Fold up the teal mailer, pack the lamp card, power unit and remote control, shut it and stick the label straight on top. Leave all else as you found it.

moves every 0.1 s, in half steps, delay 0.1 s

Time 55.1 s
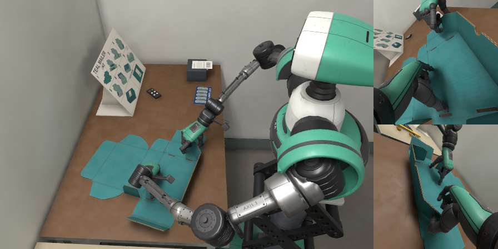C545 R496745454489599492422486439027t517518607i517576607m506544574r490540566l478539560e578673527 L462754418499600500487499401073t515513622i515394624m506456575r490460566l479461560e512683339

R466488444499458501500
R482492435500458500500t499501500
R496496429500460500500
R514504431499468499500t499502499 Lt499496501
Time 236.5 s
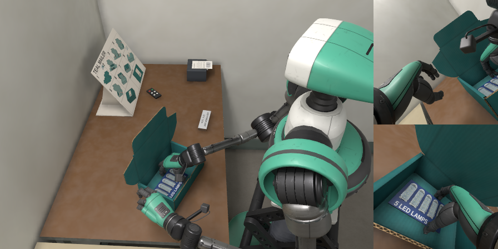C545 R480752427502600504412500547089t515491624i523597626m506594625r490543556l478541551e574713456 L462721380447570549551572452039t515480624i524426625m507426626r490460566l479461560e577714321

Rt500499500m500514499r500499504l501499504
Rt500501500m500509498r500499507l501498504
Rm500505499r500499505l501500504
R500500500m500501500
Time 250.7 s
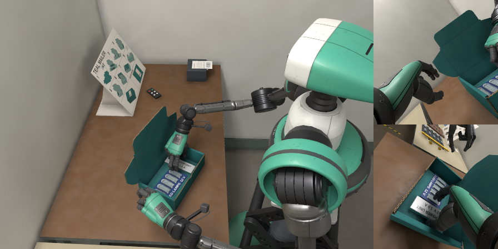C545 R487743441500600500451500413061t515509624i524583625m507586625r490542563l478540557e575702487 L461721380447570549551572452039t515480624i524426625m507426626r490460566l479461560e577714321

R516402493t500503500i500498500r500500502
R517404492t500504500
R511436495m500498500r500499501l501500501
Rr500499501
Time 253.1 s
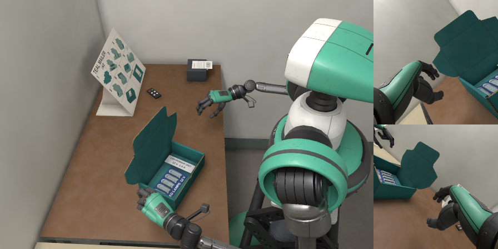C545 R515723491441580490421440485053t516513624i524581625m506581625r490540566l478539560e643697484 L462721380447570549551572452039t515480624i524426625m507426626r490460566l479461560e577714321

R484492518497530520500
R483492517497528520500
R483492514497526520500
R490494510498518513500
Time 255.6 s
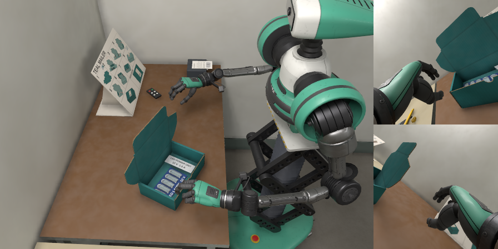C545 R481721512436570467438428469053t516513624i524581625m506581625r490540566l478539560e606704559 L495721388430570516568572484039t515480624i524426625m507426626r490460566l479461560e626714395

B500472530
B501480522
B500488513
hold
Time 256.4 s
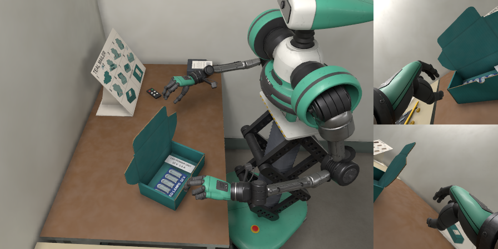C545 R476721512439570462441428464053t516513624i524581625m506581625r490540566l478539560e598704569 L501721389429570510569572490039t515480624i524426625m507426626r490460566l479461560e629714406

hold
Rt499498501i499502501m500497500
Rt499491501i497510501m499484492
Rt499483500i494518500m499469475
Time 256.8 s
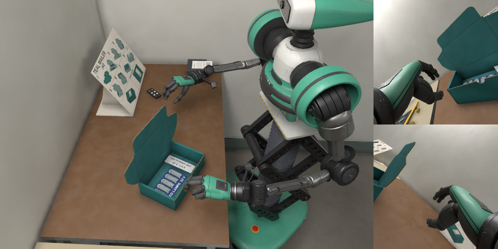C545 R476721513439570462440428464054t515512625i523583626m506579625r490540566l478539560e598704569 L500721390429570510569572490039t515480624i524426625m507426626r490460566l479461560e629714406

Rt500479499i494520498m500467459
Rt501483498i496514498m498480461
Rm501492475
Rt500497499i497502499
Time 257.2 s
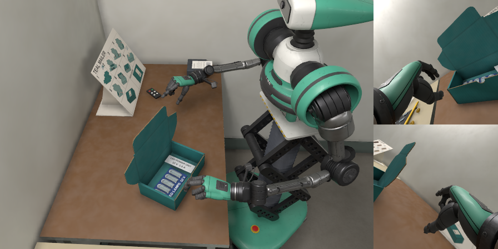C545 R476721513439570462440428464070t515489623i518605624m505544581r490540566l478539560e598704569 L500721390429570510569572490039t515480624i524426625m507426626r490460566l479461560e629714406

Rm501500496
hold
R499500501t500506501i499498500
R484508527507498490500t500512501i500493501
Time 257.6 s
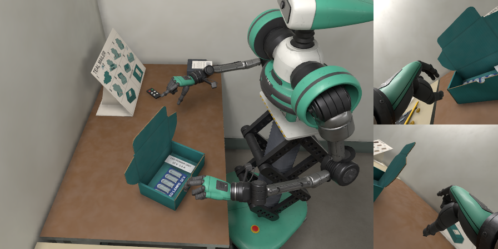C545 R476721513439570462440428464069t515489623i515603625m506543574r490540566l478539560e598704569 L500721390429570510569572490039t515480624i524426625m507426626r490460566l479461560e629714406

R466520560516494479500t500515501i500488501
R453528581522492471500t500513495i500492499
R452528585523492469500t500513488
R452528585523492469500t501512484i500494491
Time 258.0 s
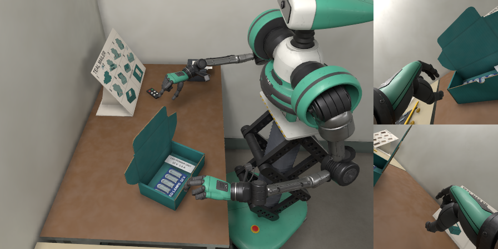C545 R468726527454584470431445453044t515508620i515590625m506543574r490540566l478539560e587699577 L500721390429570510569572490039t515480624i524426625m507426626r490460566l479461560e629714406

R453528584523492472500t500505491i501489484
R452528582523492472500t499502496i500490489
R452528582523492469500t500510496i500491501m500500498r500501498l501501499
R450528584523492469500t500501498i500500497m499500500r500501500l501500500
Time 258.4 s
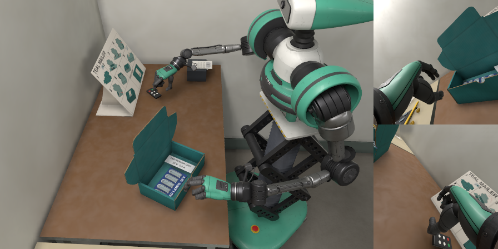C545 R459733545475595482425469442030t515516609i515578614m506544574r490540566l478539559e570691584 L501721390429570510569572490039t515480624i524426625m507426626r490460566l479461560e629714406

R450528584525492471500t500505499i501494496m500500499r500500499l500500499
R449530582523492472500t500496500i500506498m500500501r500500501l500500501
R450528581523492472500i500503499
R466518554517494481500t501506498i501495498m500500499r500500499l500500499
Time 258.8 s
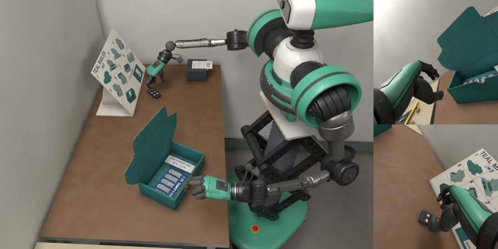C545 R450739563497600496425495434029t516517608i516579612m506543574r490540566l479539560e551686581 L500721390429570510569572490039t515480624i524426625m507426626r490460566l479461560e629714406

R485506522t501514496i502484494m500500497r500500497l501500497
Rt501515497i502485494
Rt500492501i499508499m500500502r500500502l500500501
Rm500500502r500500502l500500502
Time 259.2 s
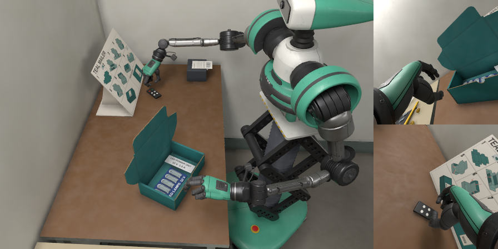C545 R449740566500600500425500433012t517528605i518566606m506543572r490540564l479539557e547685579 L501721390429570510569572490039t515480624i524426625m507426626r490460566l479461560e629714406

Rt499487502m500500503r500500502
Rm500500501r500500501
R499498499
hold
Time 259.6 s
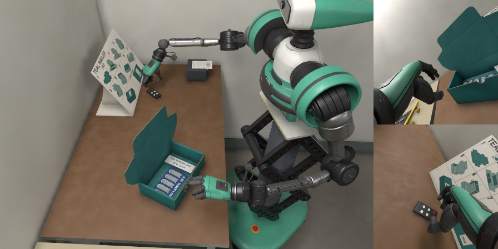C545 R449740566500600500425500433031t516515607i516579608m506543574r490540566l479539559e548685579 L500721390429570510569572490039t515480624i524426625m507426626r490460566l479461560e629714406

hold
R500500500
hold
R499510501
R497536503
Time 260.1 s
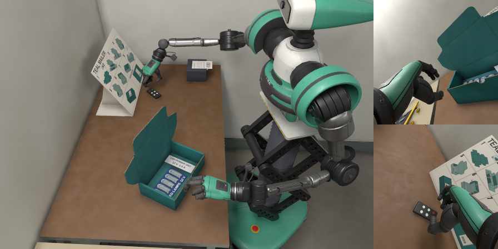C545 R449741566500600500425500433031t516515607i516579608m506543574r490540566l479539559e547685579 L500721390429570510569572490039t515480624i524426625m507426626r490460566l479461560e629714406

R498558504
R498558504
R499544501
R499530501
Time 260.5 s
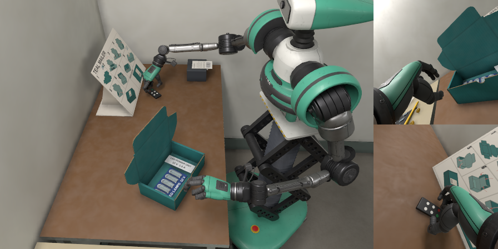C545 R448751567500600500425500433031t516515607i516579608m506543574r490540566l479539559e545689575 L500721390429570510569572490039t515480624i524426625m507426626r490460566l479461560e629714406

R500522500
R501516501
R500516500
R500518500500502500500
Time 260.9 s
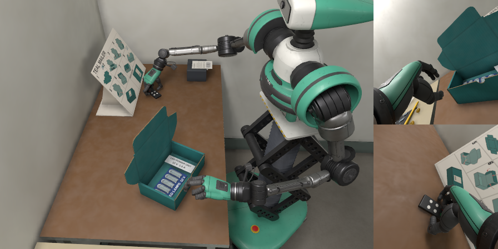C545 R448756567500600500425500433031t516515607i516579608m506543574r490540566l479539559e544690573 L500721390429570510569572490039t515480624i524426625m507426626r490460566l479461560e629714406

R500516500
hold
hold
hold
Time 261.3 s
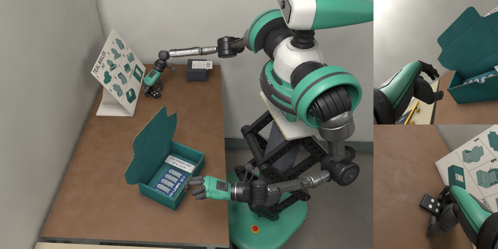C545 R448757567500600500425500434030t516516607i516579608m506543574r490540566l479539559e544690573 L501721390429570510569572490039t515480624i524426625m507426626r490460566l479461560e629714406

Rt500501500i500498500
R500504500t501504499i501495499
hold
Rt501505500i501495500
Rt500505500i500495500
hold
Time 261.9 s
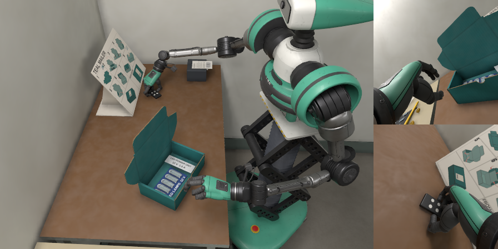C545 R448757567500600500425500434022t516520606i517573607m506543574r490540566l479539559e544691573 L500721390429570510569572490039t515480624i524426625m507426626r490460566l479461560e629714406

Rt500499500i500499500
Rt500501499i500498499m500500499r500500499
Rt501503499i501496499m500500497r500500497l501500497
Rt501505499i501495499
Ri501493499m500500497r500500497
Rt501506499m500500497r500500497l501500497
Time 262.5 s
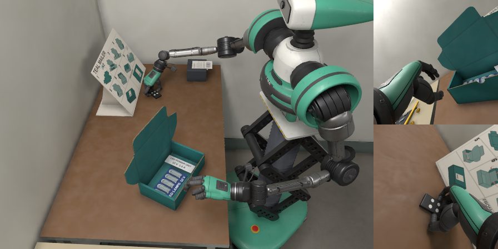C545 R448757567500600500425500434022t516521606i517572607m506543571r490540563l479539556e544691573 L500721390429570510569572490039t515480624i524426625m507426626r490460566l479461560e629714406

Rm500500497
Rm500500497r500500497
Rm500500497r500500497l500500498
hold
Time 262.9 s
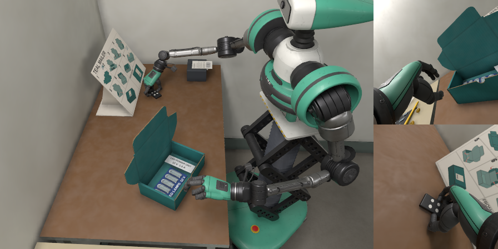C545 R448757567500600500425500434021t517521606i517572607m506544568r490540560l479539554e544691573 L500721390429570510569572490039t515480624i524426625m507426626r490460566l479461560e629714406

Rm500500497r500501498l500501498
hold
hold
R500492500t500506498m500501498r499501499l500501499
R500484500
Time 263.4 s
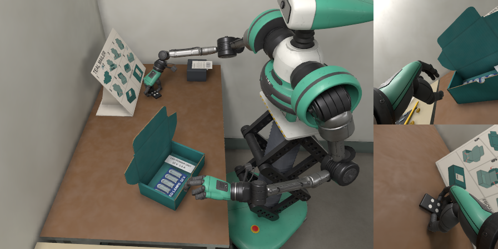C545 R448757567500600500425500434021t517521606i517572608m506544564r490541558l479540552e544691573 L500721390429570510569572490039t515480624i524426625m507426626r490460566l479461560e629714406

R500478500
R500474500i501493498m500501499r500501499l500501499
R500468500
R500460500
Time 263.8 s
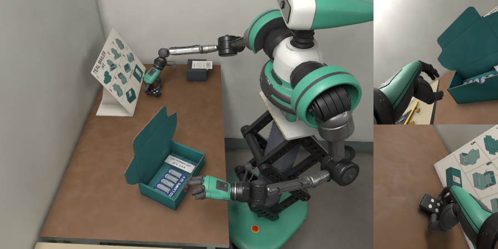C545 R448752567500600500425500434022t517521606i517572608m506545563r490542556l478542551e545689575 L500721390429570510569572490039t515480624i524426625m507426626r490460566l479461560e629714406

R500450500
R500446500
R501462501
hold
